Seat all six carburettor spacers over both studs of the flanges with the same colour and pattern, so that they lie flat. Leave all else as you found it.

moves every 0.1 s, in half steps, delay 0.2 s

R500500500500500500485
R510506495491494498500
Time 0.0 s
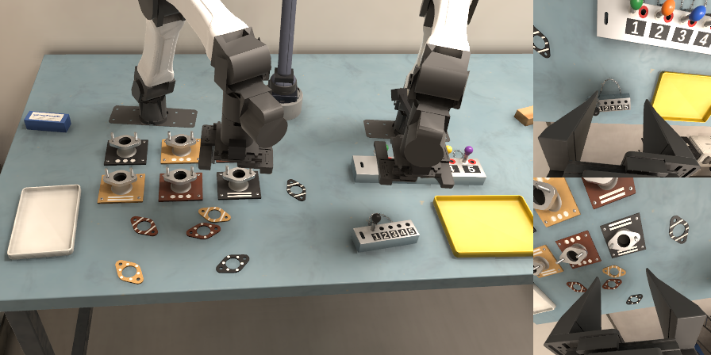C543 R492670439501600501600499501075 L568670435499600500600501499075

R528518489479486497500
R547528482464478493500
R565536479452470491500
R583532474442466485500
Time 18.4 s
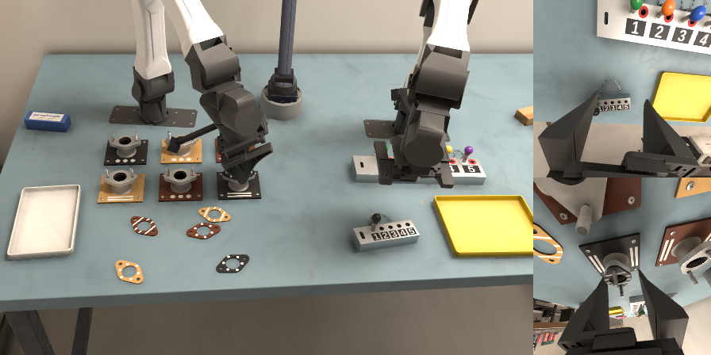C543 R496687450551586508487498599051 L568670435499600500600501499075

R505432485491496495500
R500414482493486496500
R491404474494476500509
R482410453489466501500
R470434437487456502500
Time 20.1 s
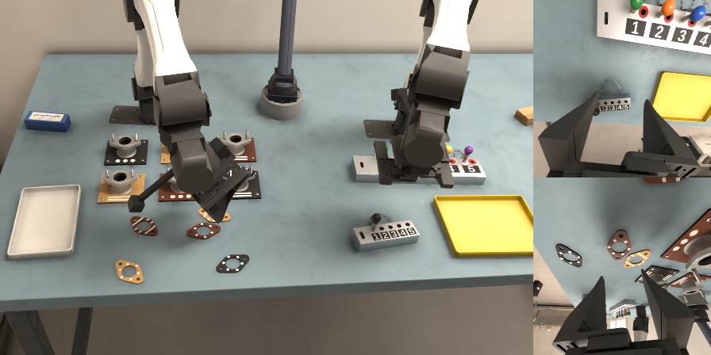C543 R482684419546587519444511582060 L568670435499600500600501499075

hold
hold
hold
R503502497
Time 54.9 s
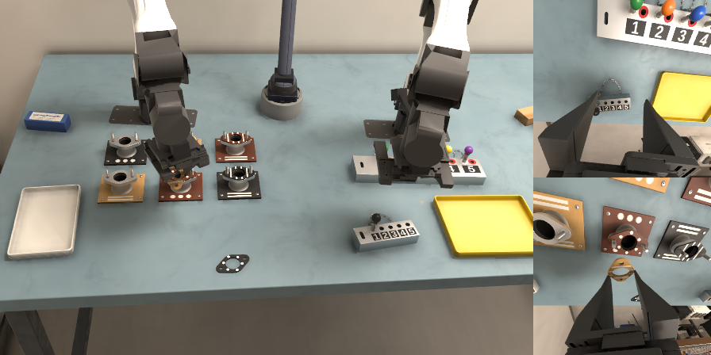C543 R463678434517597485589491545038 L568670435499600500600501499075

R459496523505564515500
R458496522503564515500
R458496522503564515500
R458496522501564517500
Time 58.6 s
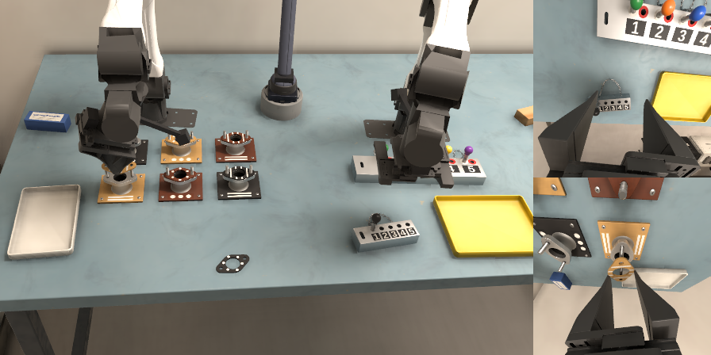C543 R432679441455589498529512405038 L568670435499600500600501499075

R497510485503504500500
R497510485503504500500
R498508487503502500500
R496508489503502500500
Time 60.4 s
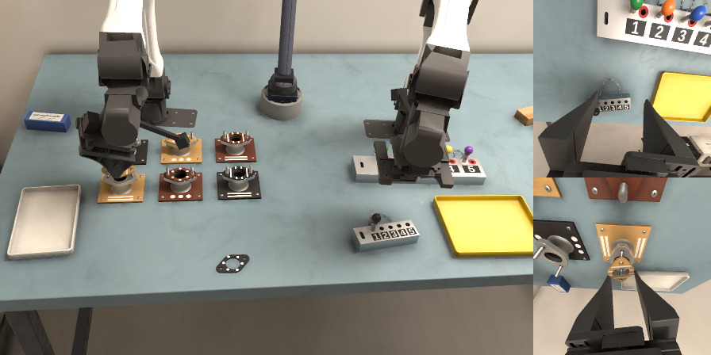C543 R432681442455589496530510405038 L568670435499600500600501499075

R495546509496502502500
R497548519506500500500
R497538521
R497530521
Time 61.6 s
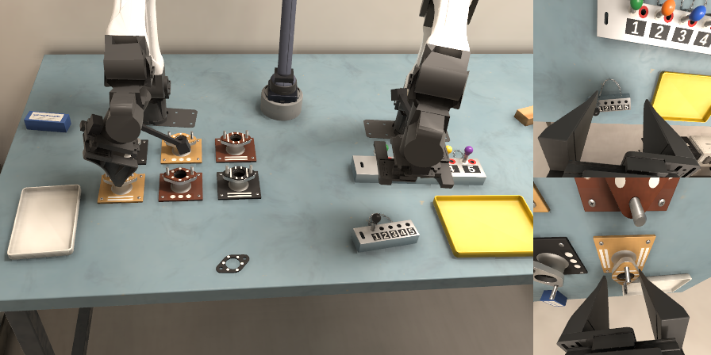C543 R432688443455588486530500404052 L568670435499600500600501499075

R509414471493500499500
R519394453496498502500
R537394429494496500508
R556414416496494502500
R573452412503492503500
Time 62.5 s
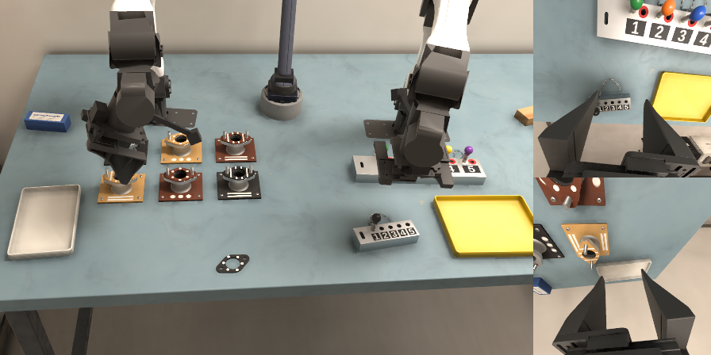C543 R441671426458588478535494407060 L568670435499600500600501499075

R607524412499492502500
R613530417499490502500
R617536421497490500500
R621542430497490500500
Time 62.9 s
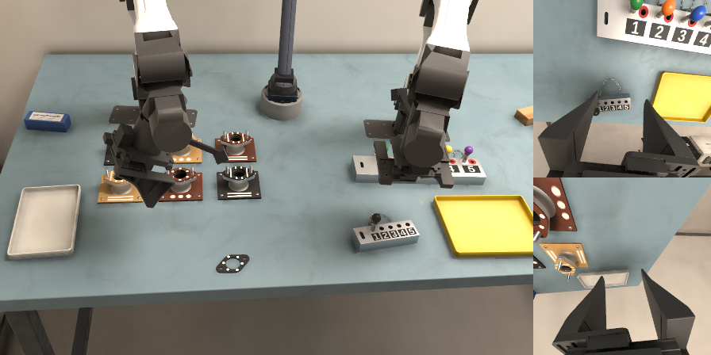C543 R455672413460588475540493409060 L568670435499600500600501499075

R623546439497490500500
R621548451499490502500
R616550460499492502500
R603550469500492503500
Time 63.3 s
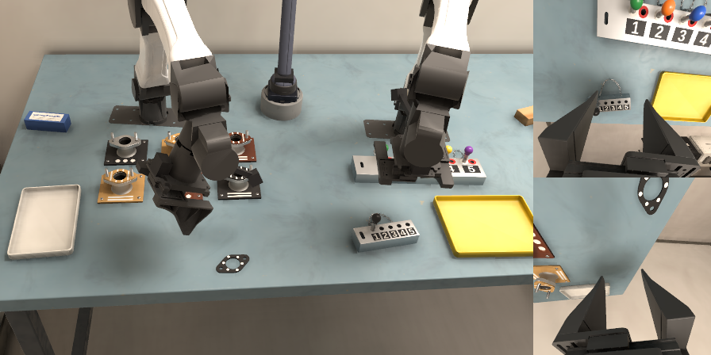C543 R472677403463588471546491412060 L568670435499600500600501499075

R582550478
R556546487502498507500
R531540495
R511532499503502508500
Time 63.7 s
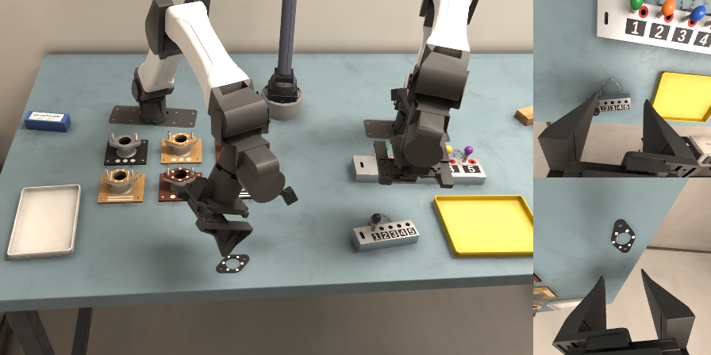C543 R488682397466588468551489415060 L568670435499600500600501499075

hold
hold
R498508496
hold
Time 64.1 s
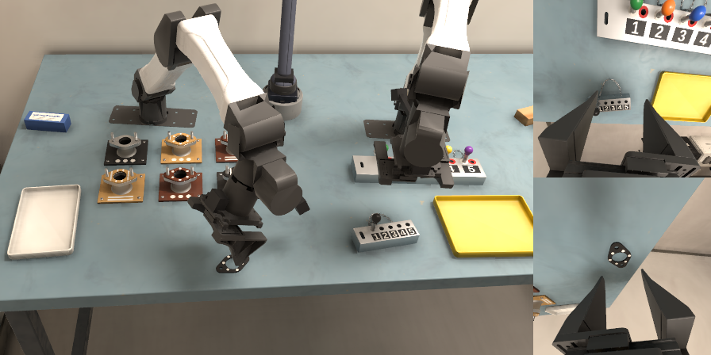C543 R492687397465588469552491415060 L568670435499600500600501499075

hold
R494532500505500504500
R489552504509500505500
R493558499
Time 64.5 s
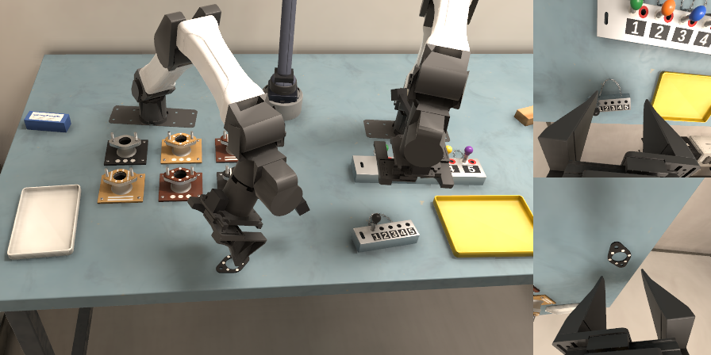C543 R492687397464588469552491415060 L568670435499600500600501499075

R497558495507500504500
R500556494
R501548493
R501540493504500501500
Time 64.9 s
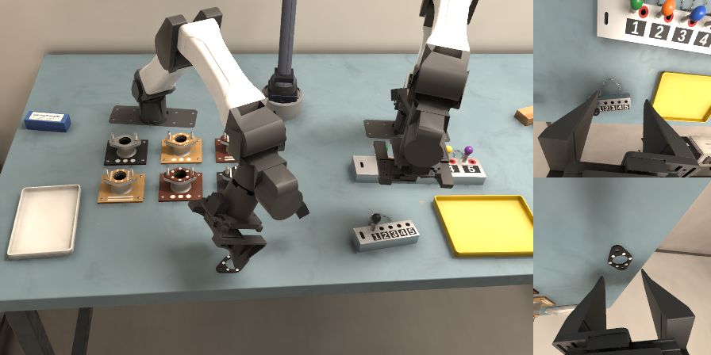C543 R491689397464588471551493415060 L568670435499600500600501499075

R500538494506500502486
R500538497
R498536499
R500530497
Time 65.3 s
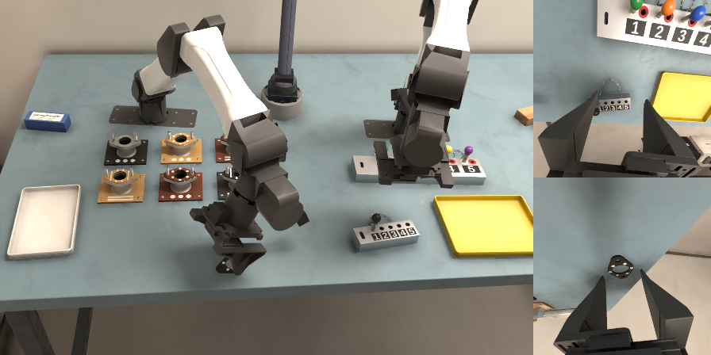C543 R491693397463589472552495414047 L568670435499600500600501499075

R500530497504500501489
hold
hold
hold
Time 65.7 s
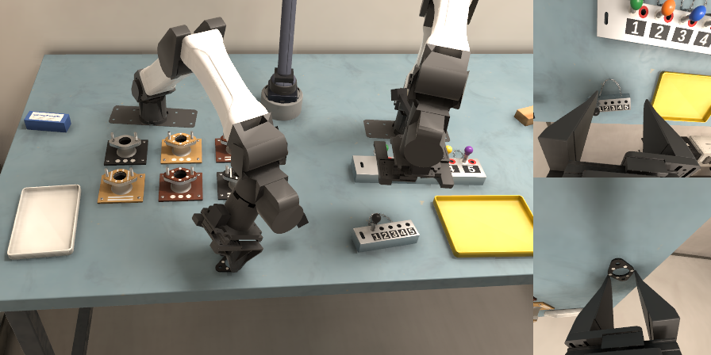C543 R491694397462589473552496415039 L568670435499600500600501499075

R483490504500500500490
R463454516497502500490
R434432528499504502490
R403418543500508506500
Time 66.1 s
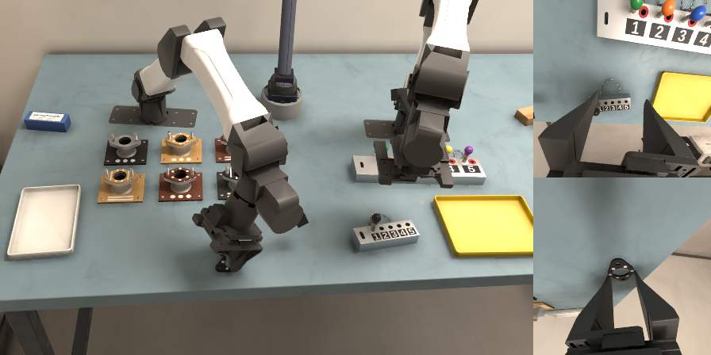C543 R491694397462589473552496415038 L568670435499600500600501499075

R386402547499510504500
R381398553499512504500
R378406569500510506500
R379418583502510507500
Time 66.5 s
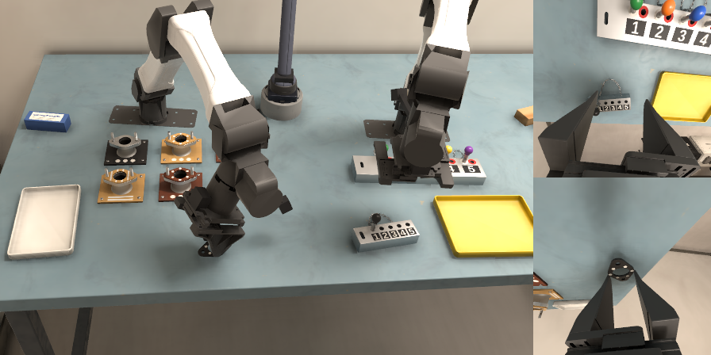C543 R481686401461588475548497413038 L568670435499600500600501499075

R381428596505510507500
R384436601505510507500
R389442602503512505500
R393450606503512505500
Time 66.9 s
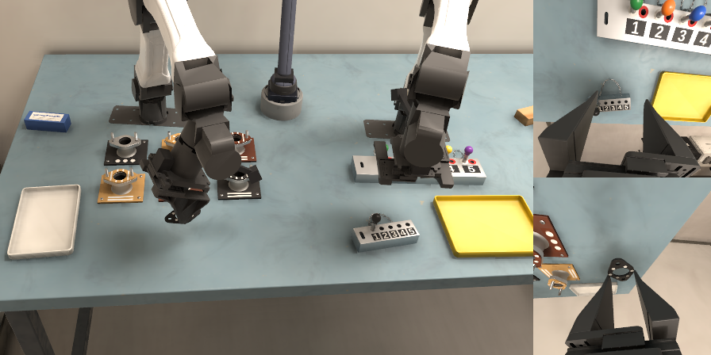C543 R468677409459588477544497410038 L568670435499600500600501499075

R400460614503512505500
R404468621505512507500
R408478626505512507500
R412486630505514507500
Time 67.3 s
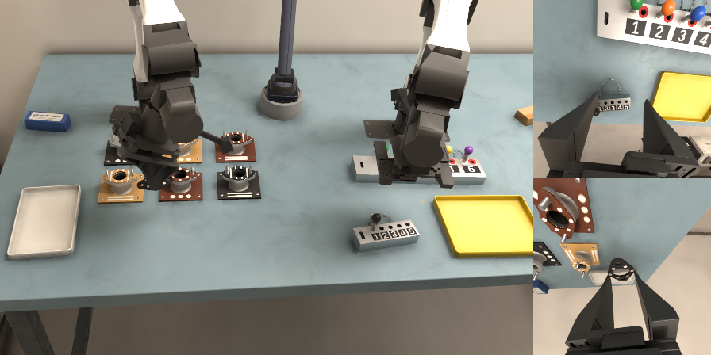C543 R453669424457588480537497407038 L568670435499600500600501499075

R415496633505514507500
R420504634506514505500
R426516636506514505500
R433524637506516505500
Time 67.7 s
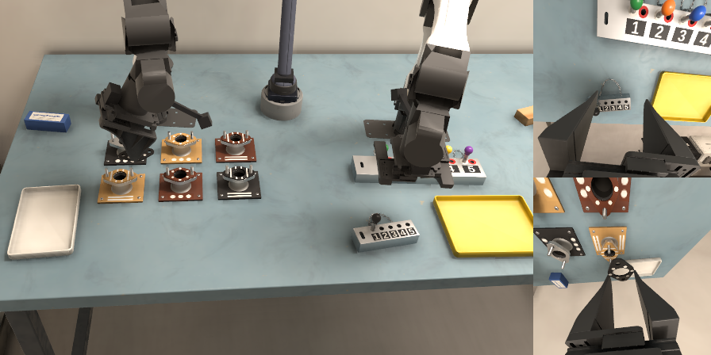C543 R442667440455588484530498405038 L568670435499600500600501499075

R440536635505520504500
R448544629505522504500
R458548611506524502500
R467550590510522503500
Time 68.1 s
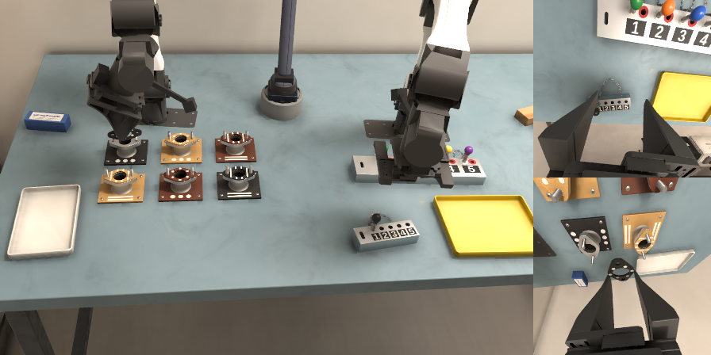C543 R433670457453587488522498402038 L568670435499600500600501499075

R479544564516518503500
R486538541519512503500
R490528523516508503500
hold
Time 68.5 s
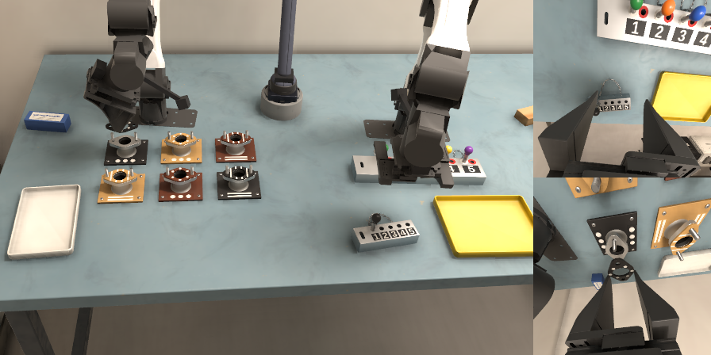C543 R429676469452588495514502401038 L568670435499600500600501499075

hold
hold
hold
hold
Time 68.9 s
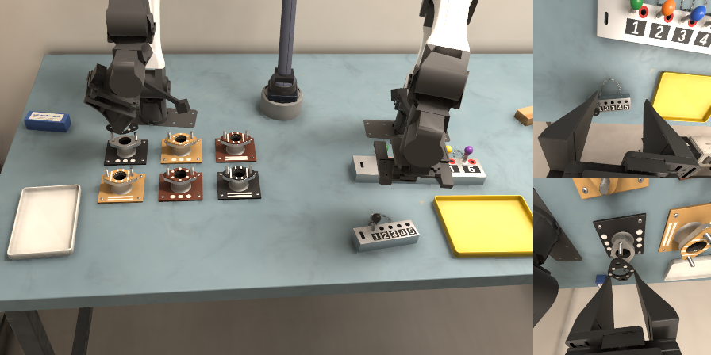C543 R429678470452588500512507401038 L568670435499600500600501499075

hold
R501506493507504501500
R506504481510504501500
R505506478513504500500
R505502475510502501500
R505500478507502501500
R504504483508502499500
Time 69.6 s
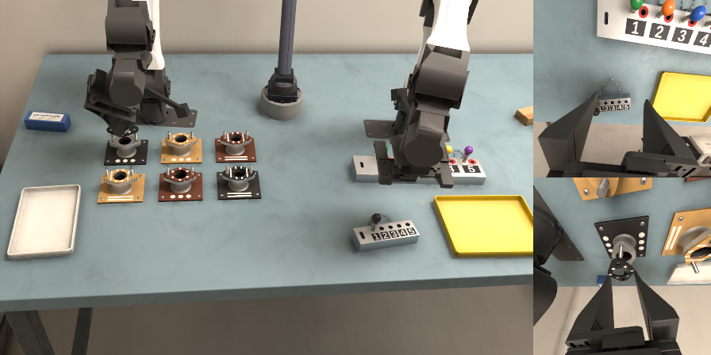C543 R429679470452587506511513402038 L568670435499600500600501499075

R503508487513500500500
R502510489513500500500
R502508489510500501500
hold
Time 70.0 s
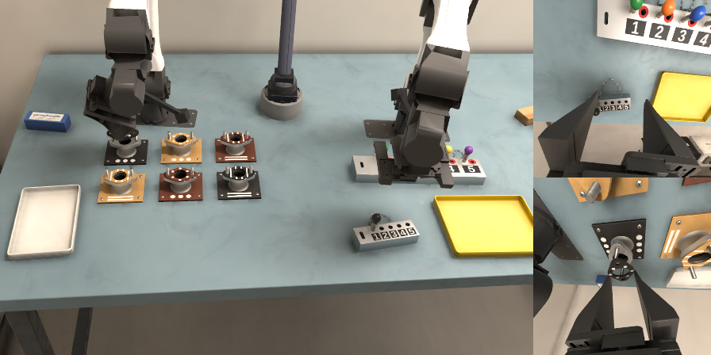C543 R429681469452587511511519402038 L568670435499600500600501499075

hold
R502506510508496499500
R505510528515492497500
R506510536521492497500
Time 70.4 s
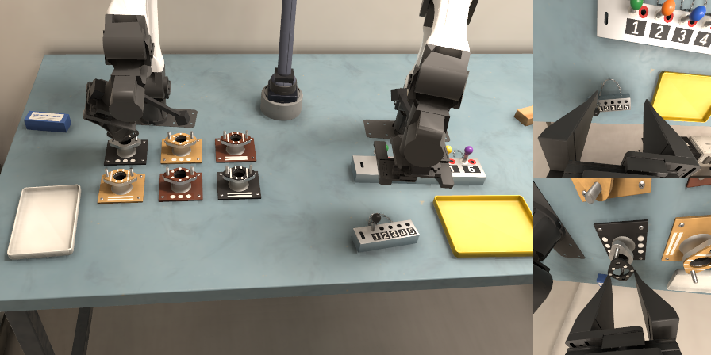C543 R429681469451586515511523403038 L568670435499600500600501499075

R506510542522492495500
R506510539514494496500
R507510535502496494500
R508510525491498492500
R507510519482498493500
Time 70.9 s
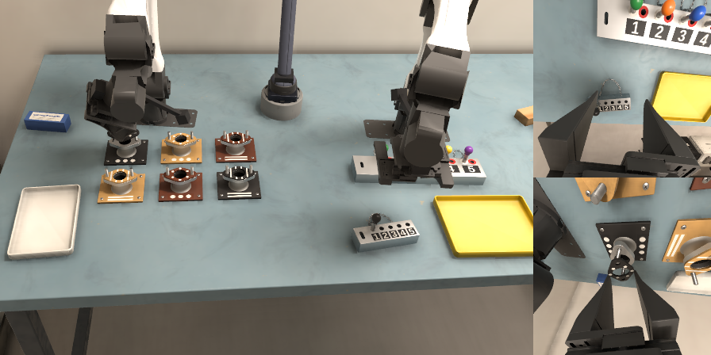C543 R429681470451586516513525404038 L568670435499600500600501499075

R508512515480498493500
R508516509480498493500
R508518506477498493500
R507520501477498493500
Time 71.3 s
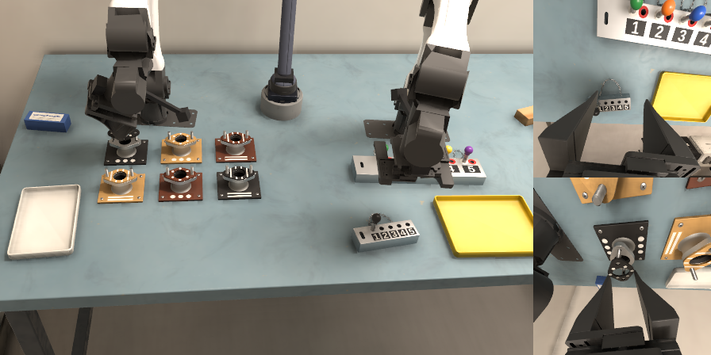C543 R429681470452587507513515402038 L568670435499600500600501499075

R507530501
R506538502
R509542508501496493500
R511544512506496492500
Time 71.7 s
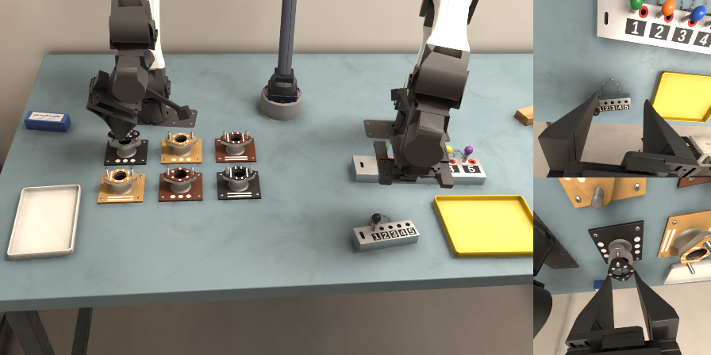C543 R429682470452588497513503401038 L568670435499600500600501499075

R512538513508496491500
hold
hold
R511524515508498491514
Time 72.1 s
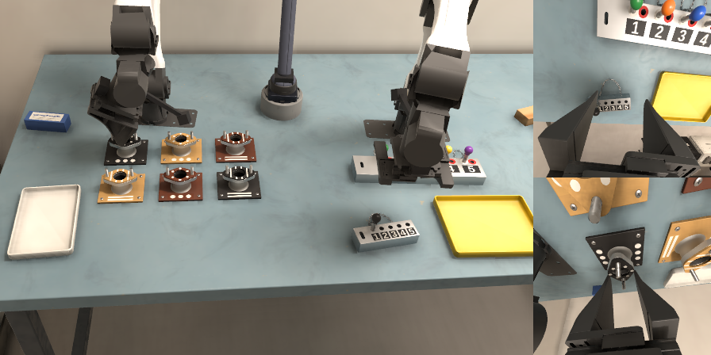C543 R429685470453588495513501401038 L568670435499600500600501499075

hold
hold
hold
R506502500503498497500
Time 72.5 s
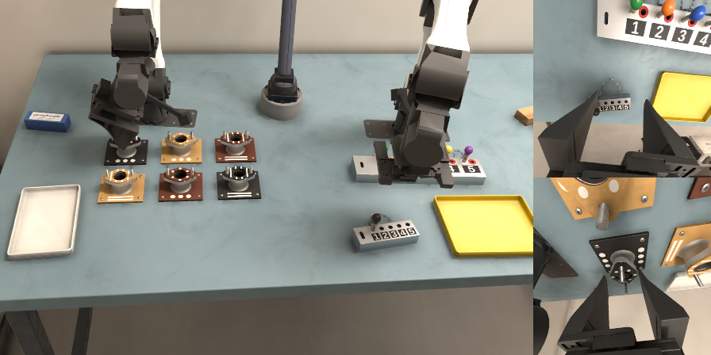C543 R430687471454589497513503401052 L568670435499600500600501499075

R501464493497498500500
R495424488495498503500
R495398488
R493384489495498503523
R493402499
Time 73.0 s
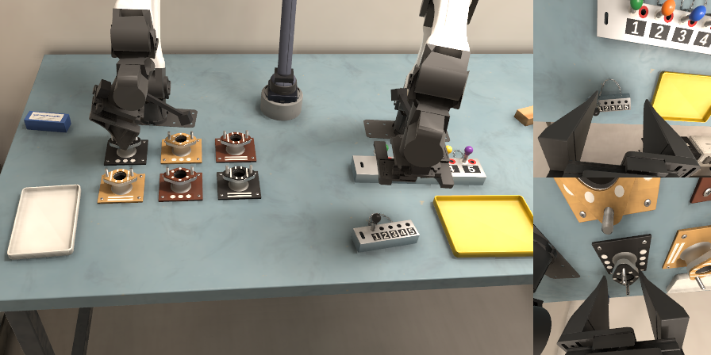C543 R430686471455589497513503401052 L568670435499600500600501499075

R494432513
R493460520
hold
hold
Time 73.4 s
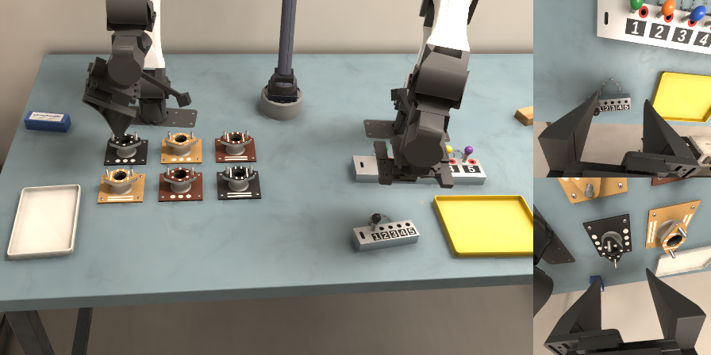C543 R430673466455589491514497401075 L568670435499600500600501499075

hold
hold
hold
hold
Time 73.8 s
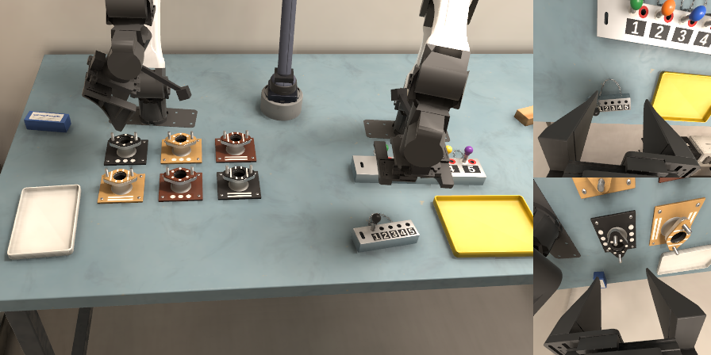C543 R430671469455589494514500401075 L568670435499600500600501499075

hold
hold
hold
hold
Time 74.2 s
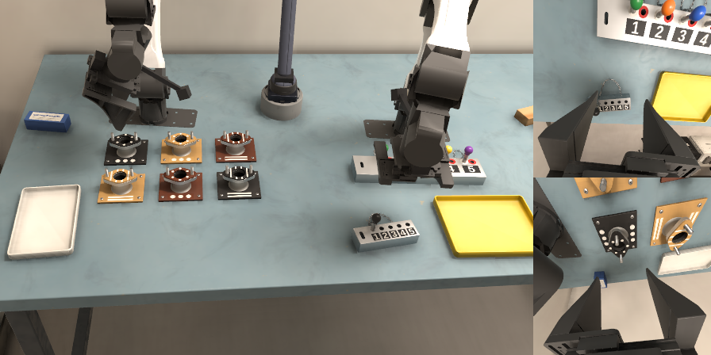C543 R430671469455589494514501401075 L568670435499600500600501499075

hold
hold
hold
